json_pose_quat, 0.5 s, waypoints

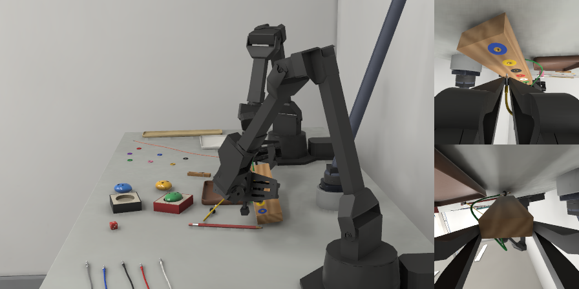R 190 -98 75, -1 98 -17, -99 1 14, 60. L 205 95 71, -41 -82 -39, 90 -44 -2, 6. Camera 333 1450 527, -2 -97 -24, -100 3 -2
{"right": {"position": [0.190, -0.098, 0.075], "rotation": [0.418, -0.507, 0.575, 0.488], "gripper": 0.060}, "left": {"position": [0.205, 0.095, 0.071], "rotation": [0.284, 0.705, 0.447, -0.471], "gripper": 0.006}}

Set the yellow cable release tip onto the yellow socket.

{"right": {"gripper": 0.055}, "left": {"position": [0.204, 0.092, 0.066], "rotation": [0.281, 0.703, 0.450, -0.474], "gripper": 0.001}}
